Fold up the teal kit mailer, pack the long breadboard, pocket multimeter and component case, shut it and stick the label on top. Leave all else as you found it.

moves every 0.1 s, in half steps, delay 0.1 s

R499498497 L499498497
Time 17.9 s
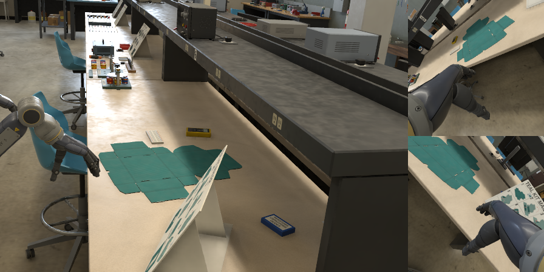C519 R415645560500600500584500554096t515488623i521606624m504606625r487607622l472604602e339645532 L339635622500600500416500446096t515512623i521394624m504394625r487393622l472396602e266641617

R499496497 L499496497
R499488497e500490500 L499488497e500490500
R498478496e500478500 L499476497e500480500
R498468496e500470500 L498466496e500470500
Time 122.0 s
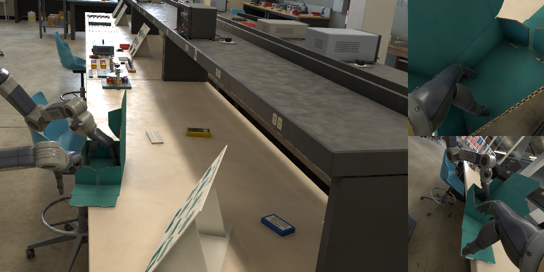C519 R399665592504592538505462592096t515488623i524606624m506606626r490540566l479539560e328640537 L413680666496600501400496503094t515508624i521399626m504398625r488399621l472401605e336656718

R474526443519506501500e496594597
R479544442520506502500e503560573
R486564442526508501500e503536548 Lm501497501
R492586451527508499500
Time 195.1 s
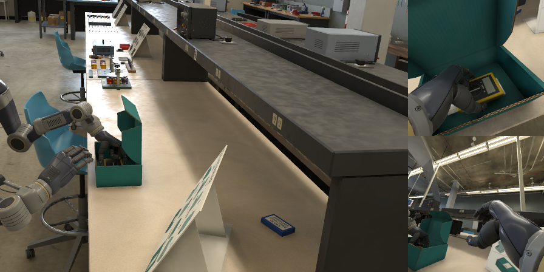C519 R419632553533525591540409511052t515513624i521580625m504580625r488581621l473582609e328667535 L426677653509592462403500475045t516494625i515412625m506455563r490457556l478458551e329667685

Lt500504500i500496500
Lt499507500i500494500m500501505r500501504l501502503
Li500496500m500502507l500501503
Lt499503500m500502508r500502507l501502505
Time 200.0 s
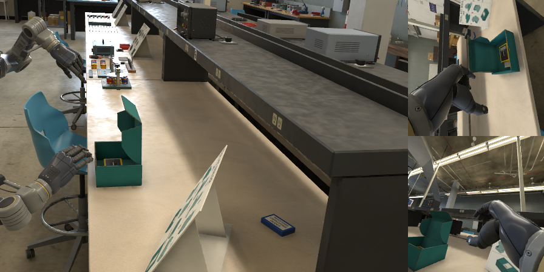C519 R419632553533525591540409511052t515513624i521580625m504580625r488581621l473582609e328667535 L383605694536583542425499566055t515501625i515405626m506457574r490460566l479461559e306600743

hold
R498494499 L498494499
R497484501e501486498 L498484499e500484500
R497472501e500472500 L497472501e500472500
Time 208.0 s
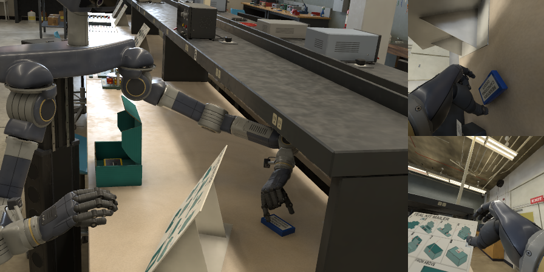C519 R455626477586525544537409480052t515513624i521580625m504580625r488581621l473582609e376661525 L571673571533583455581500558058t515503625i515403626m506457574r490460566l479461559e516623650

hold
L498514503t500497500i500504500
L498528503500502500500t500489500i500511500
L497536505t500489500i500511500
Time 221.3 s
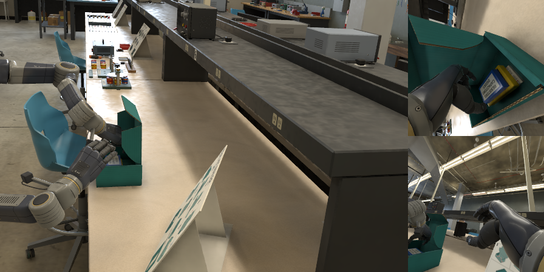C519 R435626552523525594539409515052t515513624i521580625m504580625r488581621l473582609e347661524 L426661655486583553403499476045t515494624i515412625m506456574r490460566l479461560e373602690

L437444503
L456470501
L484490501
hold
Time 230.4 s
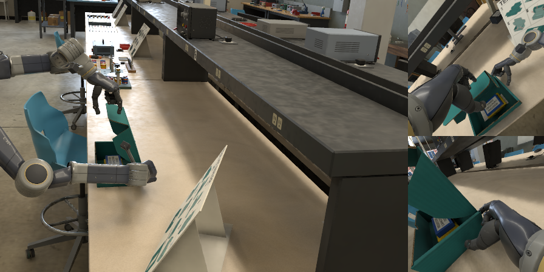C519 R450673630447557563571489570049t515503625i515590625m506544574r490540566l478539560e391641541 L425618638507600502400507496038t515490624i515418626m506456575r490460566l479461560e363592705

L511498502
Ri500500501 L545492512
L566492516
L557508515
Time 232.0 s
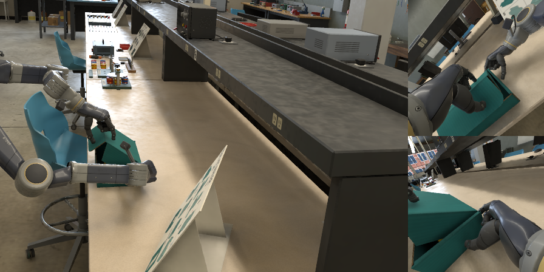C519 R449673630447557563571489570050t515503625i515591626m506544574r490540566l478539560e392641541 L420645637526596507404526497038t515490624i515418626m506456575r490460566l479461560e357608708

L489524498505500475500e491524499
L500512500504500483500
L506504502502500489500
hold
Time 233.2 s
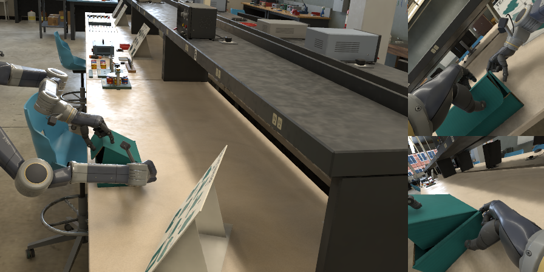C519 R449673630447557563571489570050t515503625i515592625m506544574r490540566l478539560e392641541 L420649637540591511409541498038t515489625i515418626m506456575r490460566l479461560e355613708

L524496507494500523500
Ri501498500 L524498507494500520500
L524500507494500520500
L524502507495500518500e511482495
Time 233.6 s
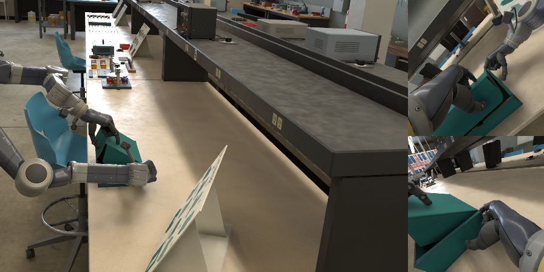C519 R450673630447557563571489570051t515503625i515593625m506544574r490540566l478539560e392641541 L425649638525597506403525497039t515491624i515418626m506456575r490460566l479461560e357610708

Ri501496500 L525504505496500517500t500495500
L518504505496500512500
Ri501495501 L508502503t499493500
Ri501494501 L502502501t499492500
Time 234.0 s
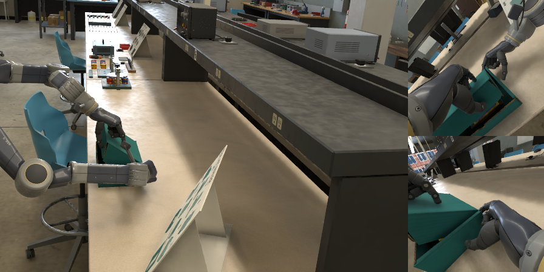C519 R450673630447557563571489570051t515503625i515593625m506544574r490540566l478539560e392641541 L428650639514599503401514497040t516492624i515418626m506456575r490460566l479461560e359607707

hold
Lt499491500
Ri501493501 L500504500502500497500t499491500
L497512501502500489500t499490500
Ri502492501 L491520499504500483500
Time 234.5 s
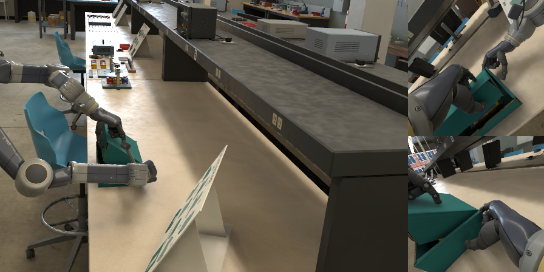C519 R450673630448557563571489569051t515503625i515593625m506544574r490540566l478539560e392641541 L428650639514599504401514497040t515492624i515418626m506456575r490460566l479461560e359607707

L488526499505500479500t500489500
Ri502491501 L487530498505500475500
L489530498505500475500t500489500e486532500
L491524496505500479500t500489500e491522499
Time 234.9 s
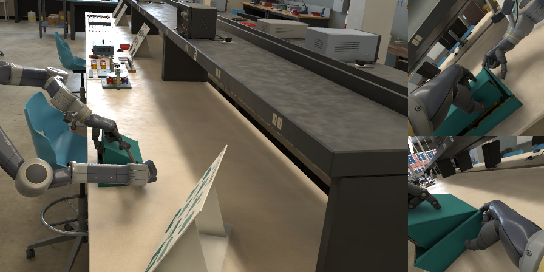C519 R450673630448557563571489569050t515503625i515593625m506544574r490540566l478539560e392641541 L426655639528596507404528497039t514491624i515418626m506456575r490460566l479461560e356613708

Ri502490501 Li501500500e496512499
L500504500t501489500
hold
hold
Ri502490501 L493498503498502511500t502489500
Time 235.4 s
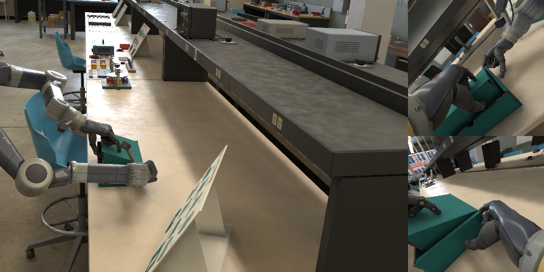C519 R450673630448557563571489569050t515503625i515592625m506544574r490540566l478539560e392641541 L425658639536593509407536498038t514490624i515417626m506456575r490460566l479461560e354616708

Ri502489501 L484496506494504523500
L478500504494504527500
Ri501493500 L476510503495502528500t500496499i500507500m500500499r500500499
Ri500495500 L480528501496500519500t499496499i500513500m500500497r500500498l500500498
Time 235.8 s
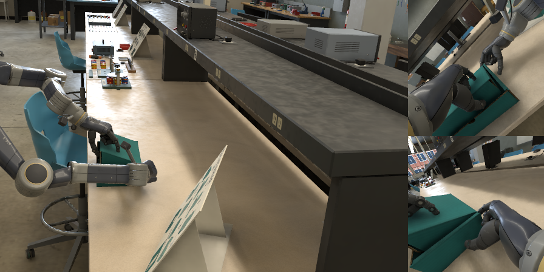C519 R450673630448557563571489569048t515503625i516587626m506544574r490540566l478539560e392641541 L422657639524597505403524499038t516486625i515411625m506456575r490460566l479461560e354613710

Ri500498500 L484544499t500494499i501513500r500500497e496514499
L488542499501500503500t500493499i501513500m500500497r500500497l500500497
Ri500501500 L493528500501500498500t501492500i501510500m500500497r500500497
Ri500502500 L497518501t500492500m500500497l500499498
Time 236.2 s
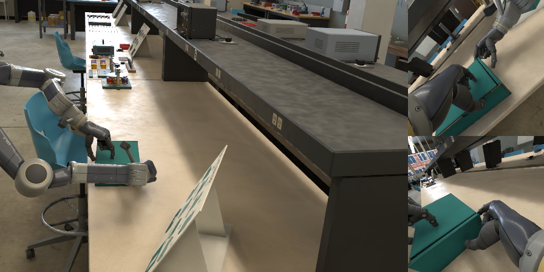C519 R449673630447557563571489570047t515503625i516585626m506544574r490540566l478539560e392641541 L419663639517599504401517499033t515486624i515420625m506456572r490460564l479461558e353614710

R503498499i500502500 L497512501t500491499i500508499m500500497r500499498l501499498
R517496497i499503500 L492498502503500499500i500508499m500500497r500500497l501499498
R530490489500504500500i499503500 L484480506503500495500t500494500i500506500m500500497r500500497l500499498
R532474471498508499500 L477456513503502492500t500495500i500503500r499499498
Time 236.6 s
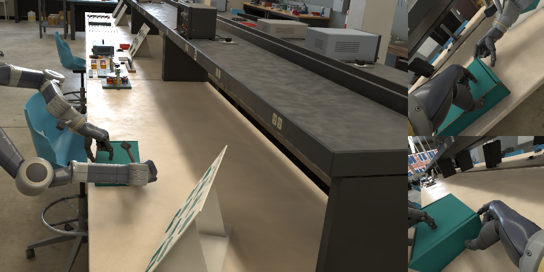C519 R451673629447557563571489570048t515503625i516588626m506544574r490540566l478539560e393640542 L418664639519598504402519499026t515482624i515425625m506456568r491459561l479460555e352615710

R523458453499512497500i500502500 L469440525502504494500t499511501i500490501m500500506r499500506l500501505e474468528
R510438444499516497500 L459442545502508501500t500511500m500500506e447454549
R496432442498518499500 L456450567501512506500t500510500m500500506e418444560
R481442453497522501500 L457458577502516508500m500500503r500500502e398438561
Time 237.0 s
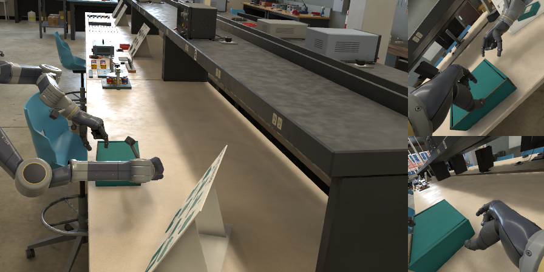C519 R457664621454558567576488563049t515503625i515590626m506544574r490540566l478539560e392639535 L412653645522597505403522502033t515486625i515420626m506456571r490460564l479460558e345609717

R467460467494524501500 L461466575502516508500
R457470475494528501500 L474478548501510506500
R449474475494532501500 L490490518501504503500m500500501
R448474474495534504500 L499498502
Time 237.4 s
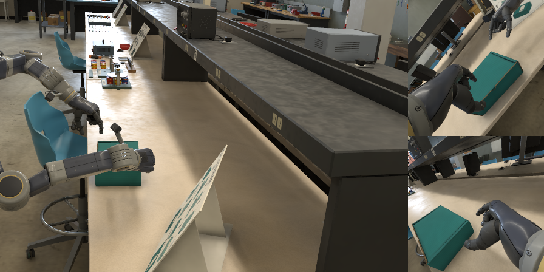C519 R452654613467561572587490548049t515503625i515591626m506544574r490540566l478539560e382643522 L404646660518598504402518513038t515489624i515417626m506456574r490460566l479461559e325598727

R449474475495534504500
R454476478495532504500e451514476
R461478483496526502500e464510485
R477486491497514501500
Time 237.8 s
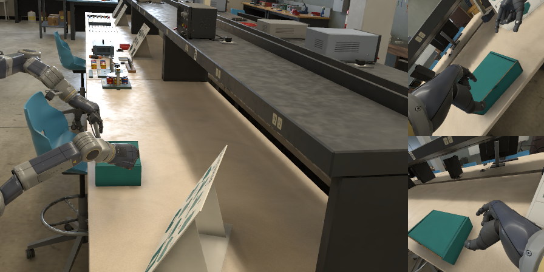C519 R442649607485563576597494524049t515503625i515591626m506544574r490540566l478539560e368648514 L404646660518598504402517513038t515490624i515417626m506456574r490460566l479461559e324598727

R492496497
R498500499
hold
hold
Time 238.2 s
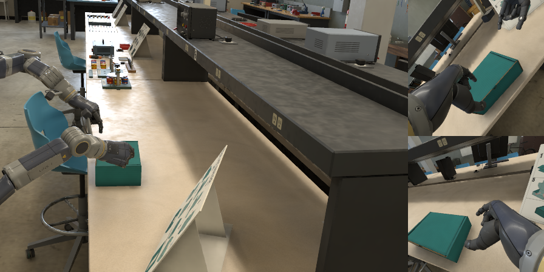C519 R439648606490564576598494518049t515503625i515591626m506544574r490540566l478539560e366649513 L404646660518598504402517513038t515490624i515417626m506456574r490460566l479461559e324598727

L496498499
L496498499
L496498499
hold
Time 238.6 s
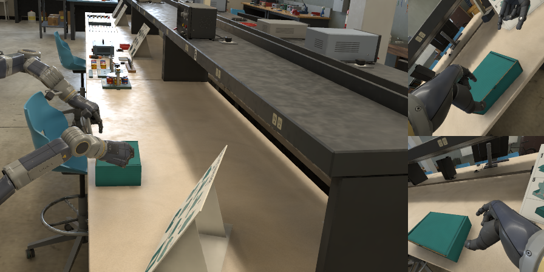C519 R439647606490564576598494518049t515503625i515591626m506544574r490540566l478539560e366649513 L404646660518598504402517513038t515490624i515417626m506456574r490460566l479461559e324598727

hold
R482482488498498492500t500504500i500499500 Lt500496500i500504500
R464466475499494484500t500511500i500491500 Lt500493500i500507500
R449454468498490479500t500511500 Lt500489499i500510499m500500499r500500499l500500499
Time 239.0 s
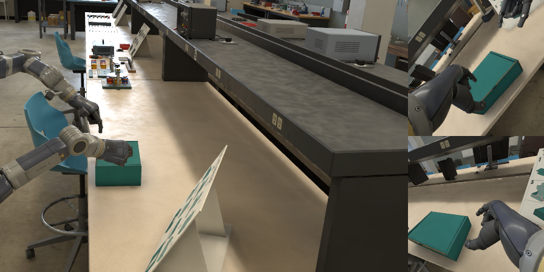C519 R437645604492565575598490519047t515505625i515590626m506544574r490540566l478539560e364649513 L404646660517598504402517513035t515488624i515419626m506456574r490460566l479461559e324598727

R443446463497486476500t500511500i500491500 Lt500498500i500502500m500500499r500500501l500501500
R441442462497486473500t500510500i500490500e457496475 Lt500497500i500504500m500501500
R444444461497488473500t500509500i500489500e457494475 Lt500498500m500500501r500500501
R449452465497488476500t500509500i500487500 L498500499t500497500l501500500
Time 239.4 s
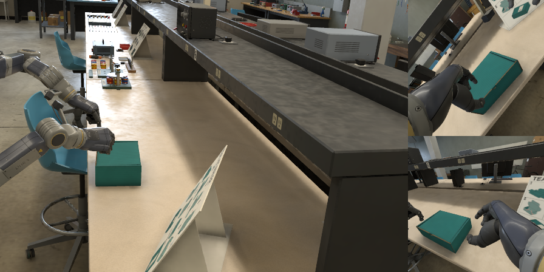C519 R425634596498568573592473528027t515518625i515577626m506544574r490540566l478539560e355650508 L404645660518598504402517513026t515482624i515425626m506457574r490460566l478461559e324598727

R458462473498490482500t500510500i500486500 Lt500489498i501512497m500499499r500500499
R476478486500494490500t500510500i501487500 Lt502475494i503526493m500500497r500500497l501499498
Rt500510500 Lt500496500i500504500m500500499r500500499l500499500
Rt500505499i501492498 Lt499508502i498489502m500500501r500500501l500500501
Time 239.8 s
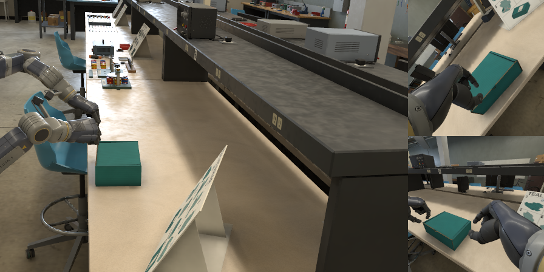C519 R419627591502569573587463533008t515530625i516561626m506544574r490540566l478539560e348650505 L404645660518598504402517513000t516465621i517444622m506456572r490460565l479461558e324598727

Rt502517494i503481493m500500497r500501498l501500498 Li498483504
Rt500503499i500497499m501500500r500501500l501500500
Rt501510497i501492497m500500498r500500498l500500498
Rt501509497i501493497m500500497r500500497l500500497
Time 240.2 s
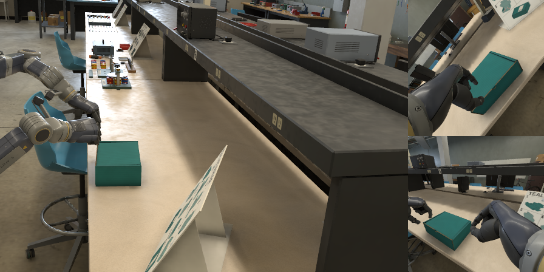C519 R419627591501569573587463533000t516538623i517552624m507544573r490541565l479539559e348650505 L404646660518598504402517513021t515478624i515428626m506456574r490460566l479461560e324598727

Rt499497502i499507502m500500501r500500501l500500501 L499500502502502501500
Rm500500502r500500502l500500502 L501500503504506501500
Rr500500502l500500502 L499500504508508498500e501502498
Rm500500501r500500501l500500501 L500502507513510499500e500510500
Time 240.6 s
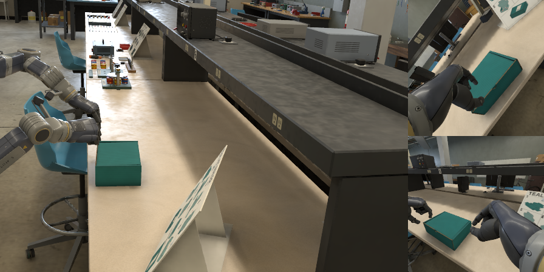C519 R419627591501569573587463533000t515537624i516557625m506544573r490540566l479539559e348650505 L404646660517598506403516516022t515479624i515428626m506456574r490460566l479461560e324597727

L500502510516514499500e498510499
L503502514520516499500e501508498
L504504515523520499500e501508498
L504502515526524498500e498510499
